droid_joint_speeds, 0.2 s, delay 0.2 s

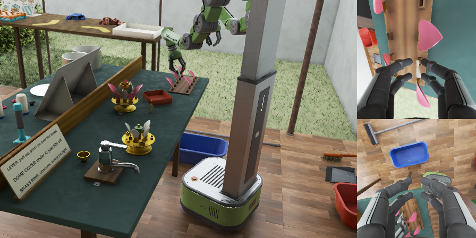R joints 29 -31 83 59 123 144 -98, 398 -378 209, 0 0 -100, -98 -19 1, 16, tips 18 -16 146, 18 16 146, -18 17 147, -18 -16 146. L joints -27 25 7 58 148 131 3, 447 -59 64, -32 -13 -94, 87 35 -35, 17, tips 19 17 146, 18 -16 146, -18 -17 147, -18 17 147. Torso joints 821. Base. Camera -817 1777 796, 50 -75 -43, -81 -58 6

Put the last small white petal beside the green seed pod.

[0.00, 0.00, 0.00, 0.00, 0.00, 0.00, 0.00, 0.87, 0.000, 0.000, 0.000, 0.000, 0.000, 0.000, 0.000, 0.000, 0.000, 0.000, 0.000, 0.000, 0.00, -0.01, 0.01, 0.01, -0.01, 0.01, -0.01, 0.87, 0.000, 0.000, 0.000, 0.000, 0.000, 0.000, 0.000, 0.000, 0.000, 0.000, 0.000, 0.000, 0.000, 0.000, 0.000, 0.00]
